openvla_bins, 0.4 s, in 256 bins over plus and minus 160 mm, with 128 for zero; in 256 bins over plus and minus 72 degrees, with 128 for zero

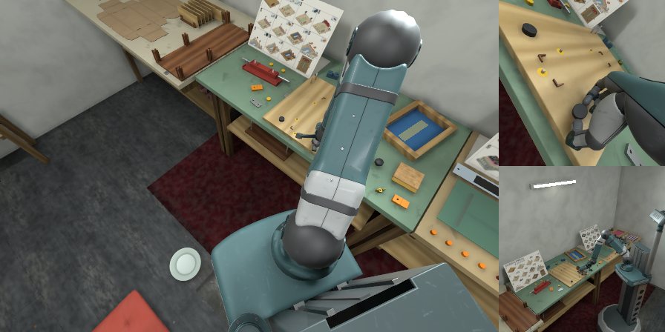R 267 -93 943, 0 50 87, 35 -81 47, 19, tips 17 24 106, 17 70 108, 6 44 73. Base. Camera 765, 0 -50 -86

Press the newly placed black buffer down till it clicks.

128 124 122 128 128 128 50 128 128 128 128 128 128 128 128 128 128 128 128
